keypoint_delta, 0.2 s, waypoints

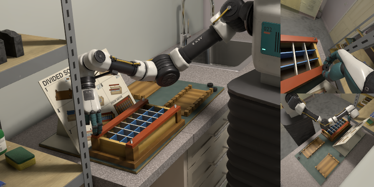R -191 701 1368, 0 100 1, 19 1 -98, 19, tips 15 29 125, 24 62 126, 7 63 125, -10 43 56, -22 42 51. Base. Camera 815, -2 39 92, 100 6 0

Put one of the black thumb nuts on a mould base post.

R500501500514500485486499515t502506499i499494499m500496499r500500501l501499500 B500500500
